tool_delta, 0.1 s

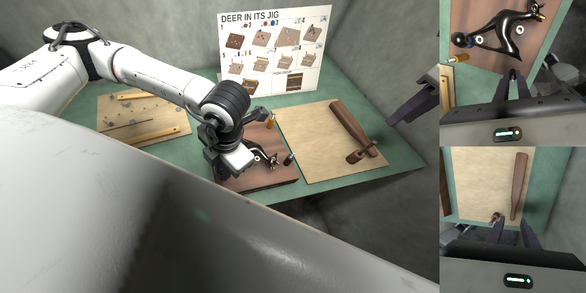R 506 378 314, 0 100 0, 98 0 22, 44. L 9 455 187, 0 100 0, 64 0 -77, 19. Base. Head 25 59. Camera 541, 0 86 51, 100 0 0

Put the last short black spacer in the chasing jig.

R500500500 L500500500500500500481 B500500500
